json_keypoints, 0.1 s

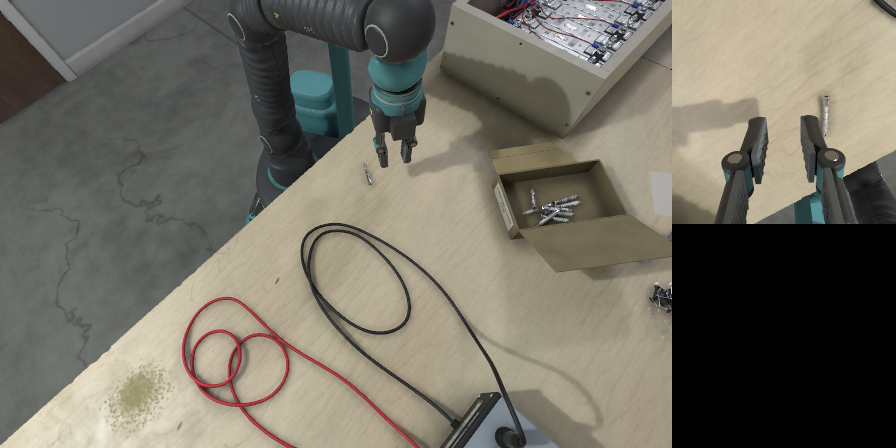R 278 389 73, 3 3 -100, 50 -87 -1, 26. Camera 648 471 592, -38 -23 -90, -34 94 -10
{"arm": {"points": [274.6, 385.8, 193.1, 266.3, 409.2, 73.5, 289.1, 369.3, 72.9]}}

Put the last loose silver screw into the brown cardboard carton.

{"arm": {"points": [280.7, 354.9, 173.7, 269.6, 375.4, 53.8, 293.9, 336.3, 53.7]}}
